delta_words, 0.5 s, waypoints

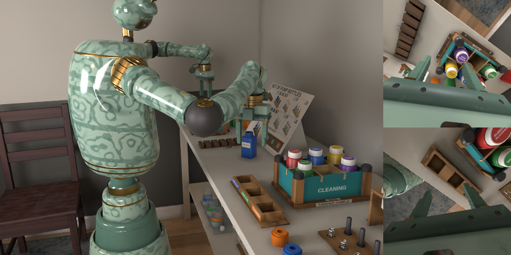R 180 336 1017, 0 100 0, 89 0 -45, 70. L 60 297 1697, 1 100 0, -47 0 88, 70. Base. Camera 1325, -1 27 96, 100 4 0

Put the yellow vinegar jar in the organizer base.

R right 0 tipaway 0 L left 5 up 4 near 6 tipaway 0
